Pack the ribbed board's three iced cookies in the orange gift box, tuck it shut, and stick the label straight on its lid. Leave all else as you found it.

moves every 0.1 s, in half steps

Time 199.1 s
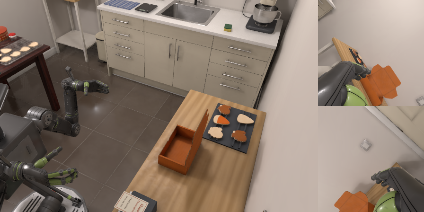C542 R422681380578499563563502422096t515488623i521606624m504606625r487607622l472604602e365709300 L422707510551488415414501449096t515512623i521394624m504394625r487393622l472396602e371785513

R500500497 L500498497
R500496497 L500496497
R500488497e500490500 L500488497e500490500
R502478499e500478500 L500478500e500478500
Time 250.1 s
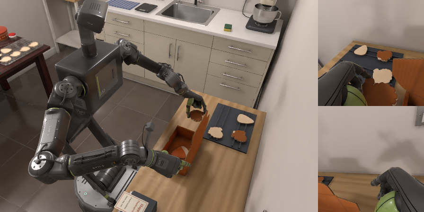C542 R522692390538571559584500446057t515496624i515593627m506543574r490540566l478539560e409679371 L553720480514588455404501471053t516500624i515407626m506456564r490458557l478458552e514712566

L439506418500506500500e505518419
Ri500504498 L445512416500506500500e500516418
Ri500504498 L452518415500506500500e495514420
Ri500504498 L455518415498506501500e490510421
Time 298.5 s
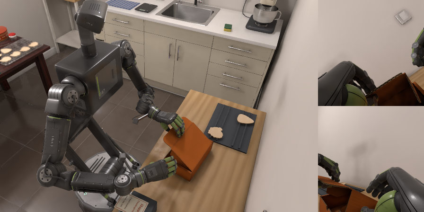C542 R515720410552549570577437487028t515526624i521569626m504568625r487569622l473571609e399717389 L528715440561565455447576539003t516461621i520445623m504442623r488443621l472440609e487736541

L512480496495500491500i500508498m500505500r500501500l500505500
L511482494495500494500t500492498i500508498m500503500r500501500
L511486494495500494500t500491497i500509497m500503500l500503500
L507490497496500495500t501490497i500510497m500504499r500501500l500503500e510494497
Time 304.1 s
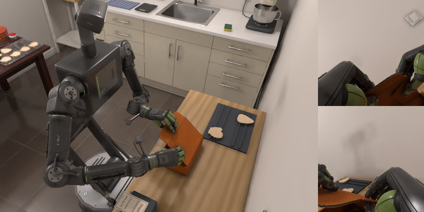C542 R526720426545550575587458476005t514537623i521554623m504561624r487564622l472563609e410706381 L520710444570560461448580529000t515463624i520448626m503448624r488448621l472452609e480739538

Ri500496499r501495498 Lt500503500i500496500m500497500r500496500l500497500
Lt500505500i500495500m499495500r500494500l500495500
Lt500507500i500486500m500490500r500491500l499485501
Rt503516494m500495499r500497499l501497499 Lt500504500i501488499m500490500r500492501l500488500
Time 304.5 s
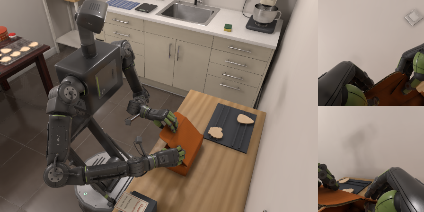C542 R526720426545549575587458476005t514537622i521554623m504561624r488563622l472563610e410706381 L521711443570560461447580530012t515468624i520441626m503442624r488442621l471445610e479739538

Rt503516494 Li501493499m501493500
Ri499495498 L497496505t500501501i501500500m501497501r500496500l501494499
R500502503502500506500i499494498l500499500 L486488511499502498500m501500501r500498500
R500504503506500511500t503517494 L474478518499504498500t500503500i500500501m500499500r500497500l501495500e499500508
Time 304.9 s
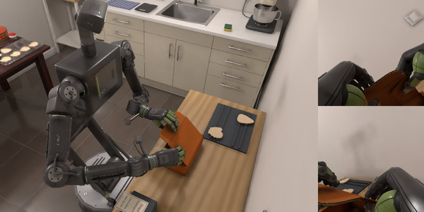C542 R526719426545549575587458475005t514538623i521554623m504560625r488563622l473562609e410705380 L520711444570560461447580530021t515470624i521434625m504435625r488436621l472435609e479739538

R500506503506500513500 L463472527500506500500t500502500i500499500m500499500e499502511
R500508503504500512500 L459468528500508500500t500503500i500497500m500497500r500497500l500497500e498502510
L469462522499510498500
R498508504502500506500i500496499m500494498 L486456514499510498500t500503500i500498500m500497500r500497500l500498500
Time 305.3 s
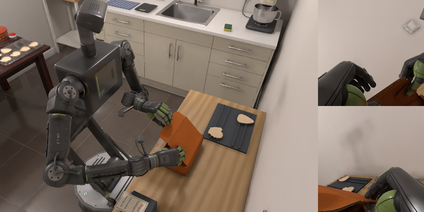C542 R526719426542549576590464474005t513537623i520553623m504561625r488564622l473563609e411702379 L512704449568560457450580532025t515473624i521433626m504433625r488433622l473430609e479739540

L507456502500510500500i500499500
L522458492500510500500i500499500l500498500
L533474486497508500500l500499500
L536494487497508500500
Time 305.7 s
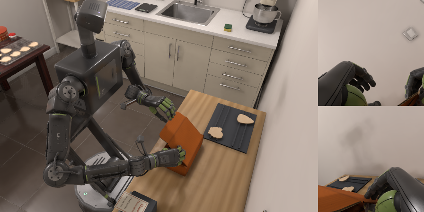C542 R526719426542550576590465474005t513536623i521553623m504561625r488564622l473563609e411702379 L515695447564559451453581535029t515475624i521431626m504431625r488430622l472428609e485737538

L534508488500506500500
Rt505519492r500497499l498498500 L527510489500506500500
L513508494
hold
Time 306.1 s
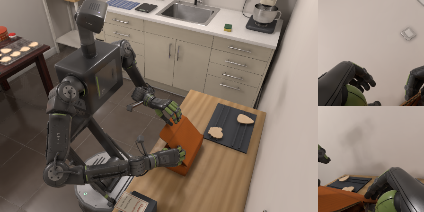C542 R526719426542550576590465474005t513536623i521553623m504561625r488564622l473563610e411702379 L521698445562559449454581538030t515475624i521431626m504431625r488430622l472428609e488735540

L500498503
L500498503
L498500501
R498510504503500507500 L492504493e499500496
R500510503505500509500 L484508487e495502491
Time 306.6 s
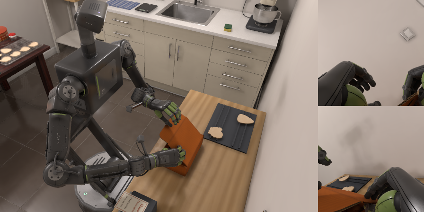C542 R526719426541550577590466473005t513536623i521553623m504561625r488564622l473563610e411701378 L520698443562559449454581537030t515475624i521431626m504431625r488430622l472428609e488735540

R500510503505500509500 L480512485
R498512504 L479518486t500502500i500499500m500499500r500499500l500499500
L482524494
L487528503t501504500i500497500m500497500r500497500l500497500
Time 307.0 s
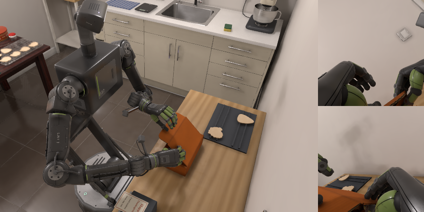C542 R526719426541550577591467473006t513535623i521552623m504561625r488565622l473564610e412700378 L516703441562559449454581537031t514476624i521430626m504430625r488429622l472427609e485737538

L489530506503500503500m500498500
Rt506520493i500498499r500498500l497497500 L493530503504502505500t501507500i500496499m500496500r500496500l500496500
L502528499506500508500t501509501i500497500
L509524495510500512500t501512501i500497500m500497500r500497500l500497500
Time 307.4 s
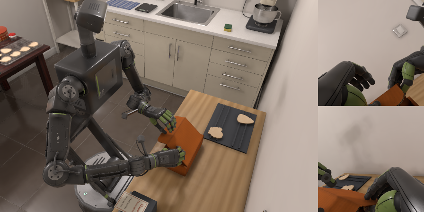C542 R526720426541550577591467473007t512534624i521551623m504560625r488565622l474564610e412700378 L514709441559564451451577540035t515475623i521426625m504426625r487425622l472423609e482738541

Rt508522492i500500499m500494497l496496499 L515520493511500514500t501513501
L515516493510500512500t501513501
L512512496506500508500t501513501
Ri500498500l496496500 Lt501512501
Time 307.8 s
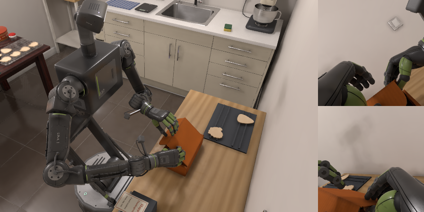C542 R526720426541550577590467473007t512534624i521551622m504561625r488565622l474565609e412701378 L516711440555570454446571545042t515481624i521425625m504424625r487424622l472422609e483737538

Rt509522492l496497500 Lt501512501
hold
Rl495496500
Rr499497499 Lt500507500
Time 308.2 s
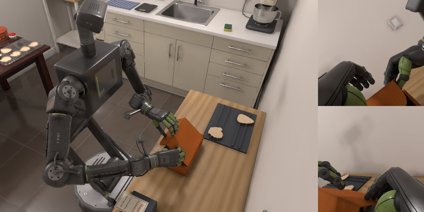C542 R526720426541550577590467473006t512534624i521550622m504561625r488565622l474565610e412701378 L516711440554570454446571545046t516486624i521425625m504424625r487424622l472422609e484737538

Lt500505500
Rt510522491
Rl494496500 Lt499503501
Rr500498500 Lt499502501
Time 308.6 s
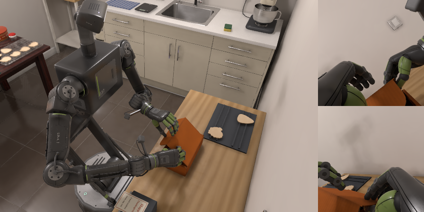C542 R526720426541550576590467473006t513534624i521550622m504561625r487565622l473565610e412701378 L516712440554570454446571545046t516486625i521425625m504424625r487424622l472422609e483737538

Lt499501501
Rl494495499
Rr500497499 Lt499501500
hold
L506502501501500502500t499501499
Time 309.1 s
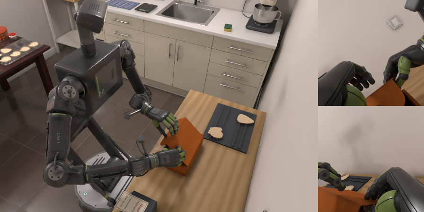C542 R526720426541550577591467473006t513535624i521551622m504561625r487565622l473565610e412701378 L516712440554571454446571545044t515484625i521425625m504424625r487424622l472422609e483737538

L510508497506500508500t499501499
Rt510522491r500498500l493496500 L518514493511500514500t500499500i500501500r500502500l500502500
L524518491515500516500t501493500i500503500m500501500e521486475
L524518491515498516500t501487498i500506499m500503499r500504500l500504500e523486474
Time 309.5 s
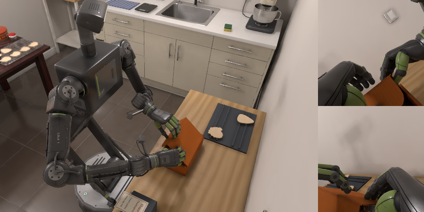C542 R526720426541550577590467473006t513535623i521551623m504561625r487565622l473565610e412701378 L519715438547579460440562550041t515481624i521426625m504425625r488425622l472423609e486736534

L519514492511498514500t501481496i499509498m500505499
L516510495509500511500t501485497m500505499r500504500l500504500
L513508497508500509500t501488498i500506499r500504500l500504500e517488489
L512508498508500509500t500498500i500503500m500500501e521486494
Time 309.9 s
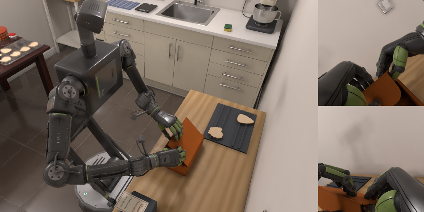C542 R526720426541550576590467473006t514535623i521551623m504561625r487565623l473564610e412701378 L521717437540585466434552554028t515473623i521430624m504430624r488430622l472428609e489733530

L513508497506500508500t500501500i500501501m500498501e518488493
L513510497505500506500
Rr500497499l492495500 Lt500498500
hold
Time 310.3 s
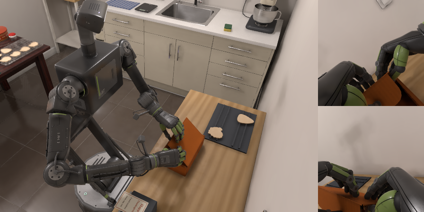C542 R527720426541550576590466473006t514535623i521551623m504561625r487566623l473565610e412701378 L522718437536588469432547556032t515476623i521430625m504428625r488431622l472430609e492731528

hold
Lt499497500
hold
Rt507516495m500495498r500498500l495496500
Rt502505499i500499500m500498500r500499500l498499500
R495504504504498505500t500499500i500501500m500501500r500501500l500502500 Li501500500
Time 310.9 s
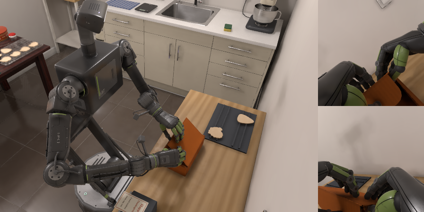C542 R526720426541550576590467473008t513534624i521552623m504562625r487566623l474565611e412701378 L522718437536588470432547556032t515476624i521430625m504428625r488431622l472430609e492731528

R495504504499498498500t500498500i500502500m500502500r500502500
R494500505493496488500t501500500i500500499m500500499r500500499l498500500
R491496508488496479500t501499500i500502500m500501500r500501500l499501500 L503498503
R489494506486496473500t502498500i500503500m500503500r500503500l499501499
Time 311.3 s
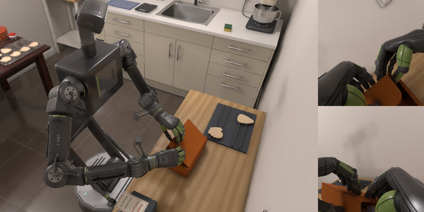C542 R525720426545550574586454478014t512531624i521556624m504564625r487568623l473567611e409707381 L523719436536588470432547556033t514476624i522429625m504428625r488431622l472430609e492732528

R488494502485496471500t502498499r500502500l501504499 Lt501494499i499504499m500502500r500503500l500503500
R488496492484498474500t502498499i500505500r500500499l501505499
R480498472489500483500t503498500i500507501r500498499l500505499 Lm500502500
R472500456495500491500t503497500i500509501m500501500r500499500l499502500e470510511 L500500503
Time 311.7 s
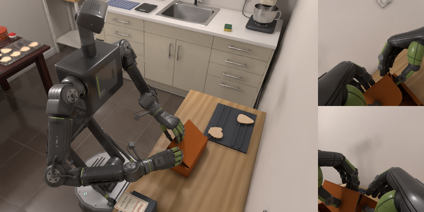C542 R522720422553549569578439484022t515527624i521563624m504566625r487569622l474573609e405717389 L523719436536588470432547556031t515476624i521429625m504430625r487433622l472432609e492732528

R467502449t501498500i500506501l499499500e471502503 L494508505497500493500
R470500450499500498500t500499501m500502500l499499500e474502503 L491514508493500485500
R476500460499500498500i500501501l500499500e481500502 L489518509491500482500
R482498471r500500499 L489514509492500486500t500494499
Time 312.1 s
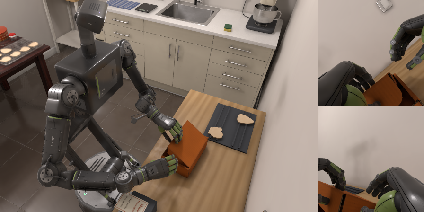C542 R516720411553549569577438485028t515525625i521568625m504568625r487569622l473572609e399717389 L522722437545583466437556553031t515476624i521429625m504430625r487433622l472432609e489734534

R490500488 L494508505495500491500
Rl500499500
R500498503 L500500503500500500500
R500498503499500498500 Li500505499
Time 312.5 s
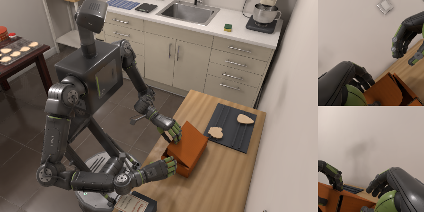C542 R515721410553549569577438485027t515526625i521568626m504569625r487569621l473571609e398717389 L521722438547581465438558553031t515475624i521429625m504430625r487433622l472432609e488735536

hold
hold
R518494501498500510500m500499500
R537490498496502521500t500502500i500499500r500498500l500498500
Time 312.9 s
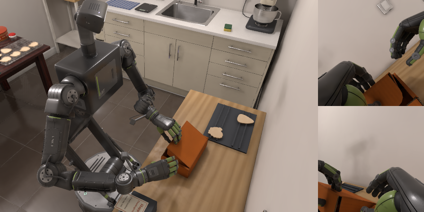C542 R518720410551552569579441485027t515526625i521568626m504568625r487569621l473571609e399716388 L521722438547581465438558553031t515475624i521430625m504430625r487434622l472432609e488735536

R552486494493504529500m500498500
R559486494491506533500m500499500r500498500l500498500
R562488494492506535500i500498500m500498500
R560492501492506535500t500502500i500499500m501500500r500499500l500498500
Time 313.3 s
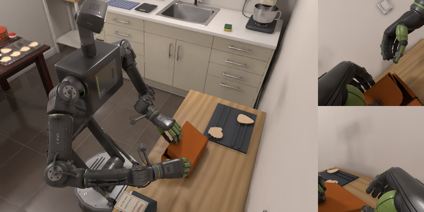C542 R529719408540565564590459485024t516527625i521567626m504567625r487566621l473569609e413701379 L521722438547581465438558553031t515475624i521430625m504430625r487434622l472432609e488735536

R558500512490506536500t500506498i500497499m500499499
R555506520490506536500t499502500i500499500m500499500r500499500
R553512527491506533500t500504499i500497500m500498500
R551518528491508533500t500498500i500499500r500499500 L498498501
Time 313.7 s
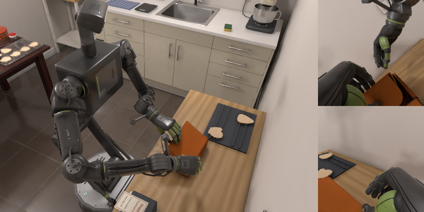C542 R542722412522579557598486483017t515532624i521564625m504565625r487565621l473567609e431692378 L521722438547581465438558553031t515475624i521430625m504430625r487434622l472432609e488735536

R544522529493506529500
R534522526495504522500
R521524519496502514500e539490517
R510524512
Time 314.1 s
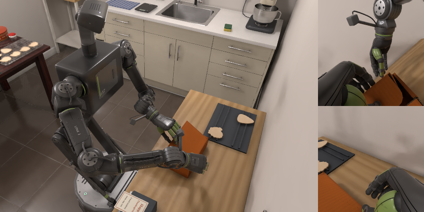C542 R549728416511584554598500480019t515529624i521563625m504564625r487565621l473567609e443689383 L521722438547581465438558553031t515475624i521430625m504430625r487434622l472432609e488735535

R505524509
R502520509500500500500
hold
Rt499499501 Lt500494499m500501500r500501500l500501500
hold
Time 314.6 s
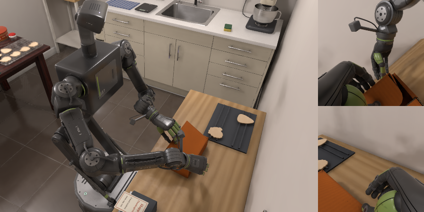C542 R549731417511584554598500480017t516532624i521563625m504564625r487565621l473567609e445690384 L521722438547581465438558553030t514475624i521430625m504430625r487434622l472433609e488735535

R498506504
Rt498497501 Lm500501500r500502499
R498508504 Li501504500
R497510505t497496501 Lr500501500
R497512505t497496501 L501500502499500498500
R497512505t496495501 L501500502497500497500t500493499i500504499m500502499l500501500
Rt496494501 L503504500495500494500r500501500
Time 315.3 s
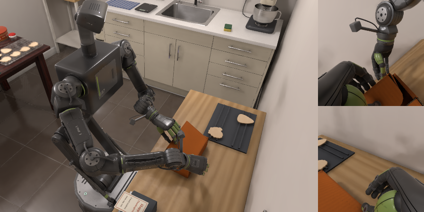C542 R550731417511584554598499480017t517532624i521563625m504564625r487565621l473567609e445690385 L521722438547580464439559552029t515475624i522431625m504431625r487435622l472433609e488735536

L503504500495500491500
Rt495493501 L503506500494500489500t501493499
L504506499494500489500r500501500
L504506499494502489500
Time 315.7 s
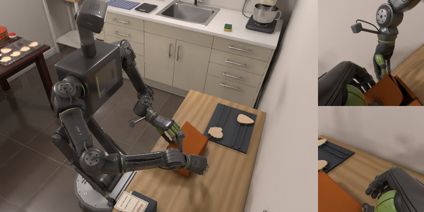C542 R550731417511583554598500480017t516532624i521563625m504564625r487565621l473567609e445690385 L521723437553575461443566550027t514474624i521432625m504433624r487436622l472434609e486736538

Rt494492501 L504504499495502491500
Rt494492502 L504504499
hold
Rt494491502
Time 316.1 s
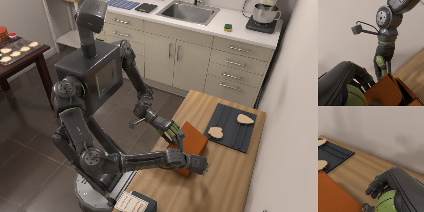C542 R550731417511583554598499480017t516532624i521563625m504564625r487565621l473567609e445690385 L522723437555572459446569549026t515474624i521433625m504433624r487436622l472434609e486737540

hold
L503504500499500498500
Rt494490501 L500510503494498492500
L498520504492498486500
